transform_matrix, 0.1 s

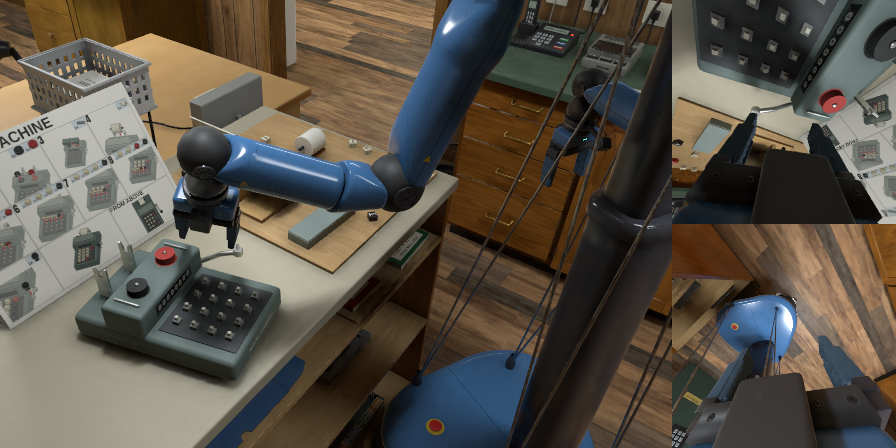R 210 -215 875, 0 0 -100, 0 -100 0, 94. L 234 626 979, 35 -4 -93, 54 83 17, 74. Base. Camera -570 818 1636, 69 -38 -62, -46 -89 3
right matrix: 1.000 0.001 -0.001 0.210 0.001 -1.000 -0.002 -0.215 -0.001 0.002 -1.000 0.875; gripper: 0.094
left matrix: -0.765 0.537 0.355 0.234 0.561 0.827 -0.041 0.626 -0.315 0.168 -0.934 0.979; gripper: 0.074
base: 0.000 0.000 0.000

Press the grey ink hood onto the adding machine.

right matrix: 1.000 0.001 -0.001 0.209 0.001 -1.000 -0.001 -0.214 -0.001 0.001 -1.000 0.875
left matrix: -0.711 0.646 0.277 0.251 0.667 0.745 -0.026 0.566 -0.223 0.166 -0.961 0.965
